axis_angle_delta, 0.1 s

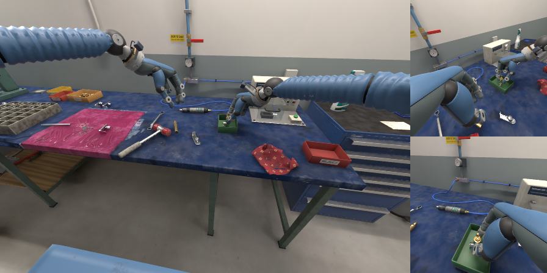R 889 -6 58, -4 47 -88, 100 9 0, 8, tips 27 51 198, 29 96 200, 11 72 101, -18 68 90. L 770 272 201, -13 -35 -93, -94 34 0, 36, tips 26 -44 198, 41 -105 200, 11 -106 199, -18 -65 106. Camera 109 16 491, 79 13 -59, 16 -99 0

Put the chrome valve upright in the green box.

right position: 0.0 0.0 -0.2; rotation: -0.98 -0.03 -0.19 0.1; gripper: 0.5; thumb: 0.0 -0.1 0.0; index: 0.0 0.1 0.0; middle: 0.0 -0.1 0.0; ring: 0.0 0.0 0.0
left position: 0.0 0.0 0.0; gripper: 3.7; thumb: 0.0 0.0 0.0; middle: 0.0 0.0 0.0; ring: 0.0 0.0 0.0
